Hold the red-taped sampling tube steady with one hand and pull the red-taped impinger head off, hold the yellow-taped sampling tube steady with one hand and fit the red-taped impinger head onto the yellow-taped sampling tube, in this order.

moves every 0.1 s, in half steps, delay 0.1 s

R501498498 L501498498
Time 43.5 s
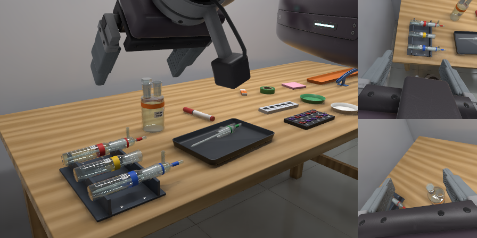C521 R485522470416552517527512596094e543425445 L486522351460567563585503552094e520416315

R500502496501498498500 L498502504501498498500
R499506493501496498500 L495508509500494496500
R494516486501490494500 L488518523498486490500
R489524478501486489460 L479528536499478484460
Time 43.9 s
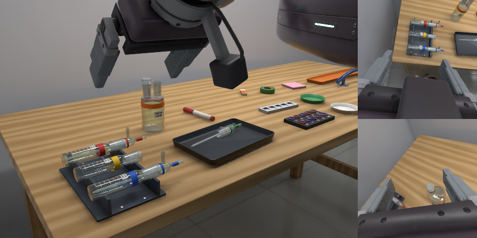C521 R485523469417553515525511596094e543426445 L485524353459568561584501555094e519416316

R486530475502482488460 L472536546498472481460
R486532470502480488486 L468538549498468481460
R487532469503480486500 L467536551499466484500
R488530467503480486500 L467532551499466484500
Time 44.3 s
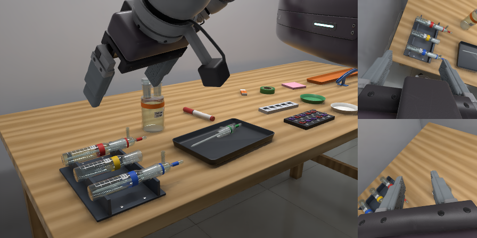C521 R481530463421561505512508599050e539428446 L478532363457574552569491571094e516421328

R488530467501478485500 L469532551499466484465
R486528466501478485500 L470532550501466485500
R485528468503480486500 L470532550502464488500
R487530469502480488500 L470530550503464486500
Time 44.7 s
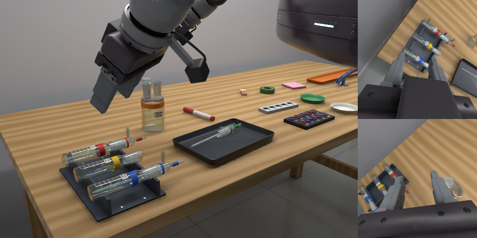C521 R478537457428569494497506600050e533430446 L471539374454579540548484586048e514426341

R488530467502480488500 L472530549503466486500
R488528467503480486500 L473532547506466485500
R487528469503480486500 L473532547508466484500
R489530469501480485500 L474532545508468484500
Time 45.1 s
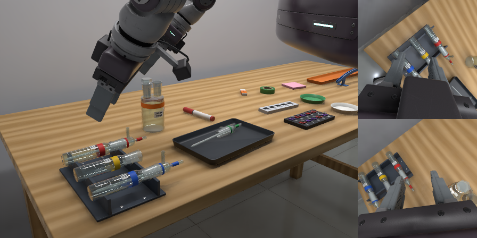C521 R475544450437576485483505598050e527433446 L464547385454583531521477595048e513433352

R491532470501478485500 L475532543511468483500
R491534470502478488500 L477534544514470482500
R491534470502480488500 L478534543514470482500
R491534470503480486500 L482534540516472481500
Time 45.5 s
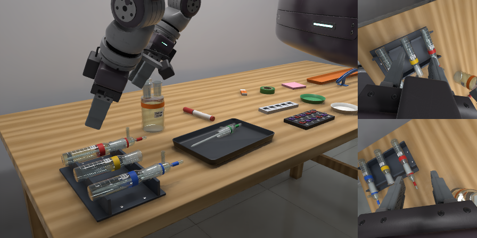C521 R472552444449583477468507595050e519437446 L458555395459587527495468595048e510442359

R492534476502482488500 L482532536515474483500
R495530479501484489500 L486528527514480487500
R498524483502486492500 L492524525514484489500
R498526483502486492500 L491524527517484489500
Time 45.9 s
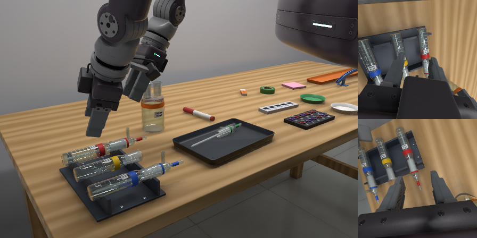C521 R470559440460587472456509590050e511442445 L454562402464589528475461589048e508453361

R497536480502484488500 L490530528522480484500
R495542479502482488500 L487538529522478484500
R493540483502482488500 L486538527519480485500
R497532487503488490500 L490528520517484489500
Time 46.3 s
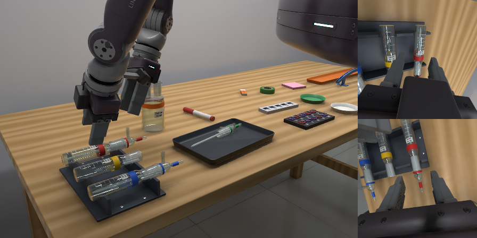C521 R468568436471590468446512584050e504448444 L452569409469588536457453577048e510468359

R502520492503492495500 L494518511513490493500
R504510493501496498500 L498508504508494497500
R502502496500498500500
hold
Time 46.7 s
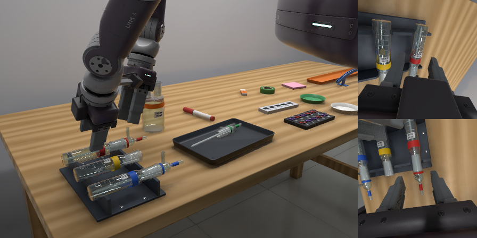C521 R468572435477592468443514581050e500452444 L450573411471587540449450570048e509476358

hold
hold
R504498497
L504498497
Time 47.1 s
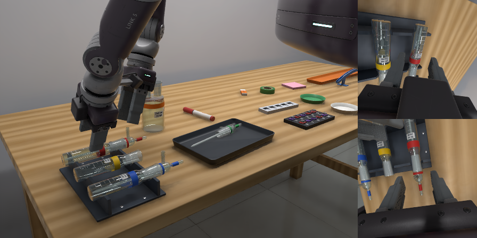C521 R468572435477592468442514581050e500453444 L450573411471586541449450570048e509477358

L505496496
hold
hold
hold
R502510496 L497508501
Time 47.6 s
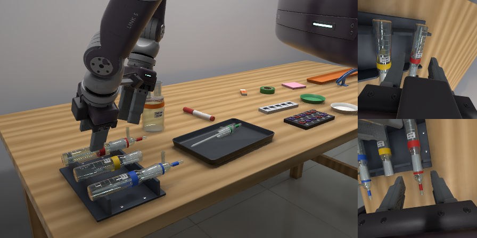C521 R468572435477592468442514581050e500453444 L450573411470586541449450570048e509476358

R505524496 L492522507
R505542494 L484540514
R505552494 L478550520500502500500
R507552495 L483550520
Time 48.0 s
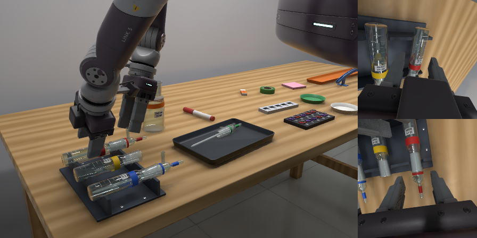C521 R469579434477592468442514580050e499458444 L447580414471587540449450570048e508482359

R505542494 L487540516
R505528496 L494526511
R505516496 L497514505
L499504502
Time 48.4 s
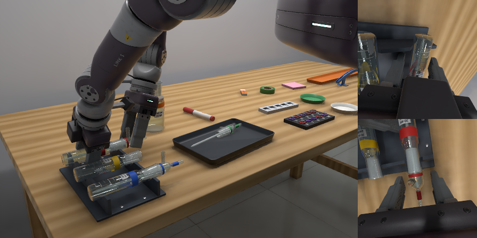C521 R469588433477592467442514580050e499467444 L444588417471587540450451571048e506495361

hold
hold
L503496499500500500460
L503496499500500500460
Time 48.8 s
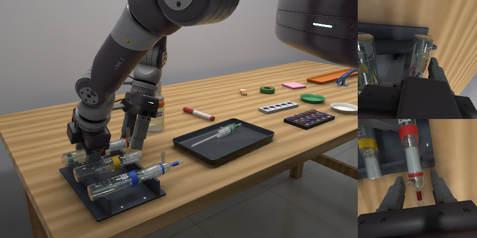C521 R469588433477592468442514580050e499468444 L444588417471587541450450571048e506497361

L504498497500500500460
hold
hold
L505500496501500498471
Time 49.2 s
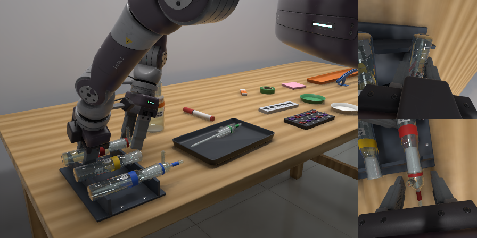C521 R469588433477592468442514581050e499468444 L444588418471587540450450571029e506497361

hold
hold
hold
R503498499500500500460 L502498496500498500500
R503498499500500500460
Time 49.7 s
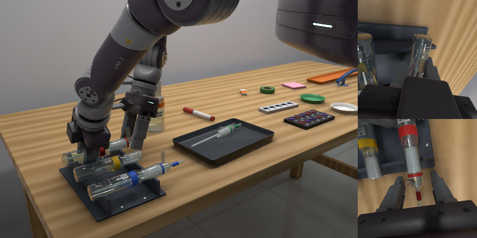C521 R469588433477592468442514580050e499468444 L444588418471587541450450571029e506497361

R504498497500500500461
R501498498
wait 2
R504498500
R509498505
R520498510
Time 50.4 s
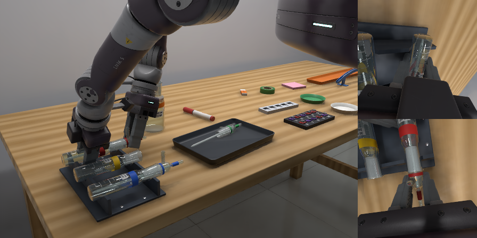C521 R470588433477592467442514580023e499468444 L444588418471587540450450571029e506497361

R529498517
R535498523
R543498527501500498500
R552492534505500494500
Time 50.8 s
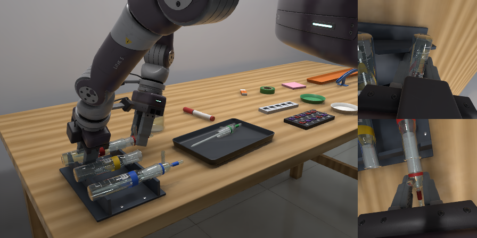C521 R475588437477592467442514580023e502467448 L444588417471587540450450571029e506497361

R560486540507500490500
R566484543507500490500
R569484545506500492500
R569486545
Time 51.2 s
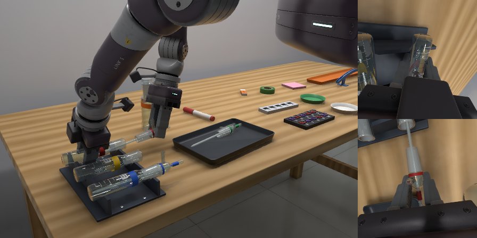C521 R487586446481594471443514581025e508463455 L444588418471587541450450571029e506497361

R564490542
R551494533
R538496522501500498500 L505496496500500500519
R528496503 L505490494
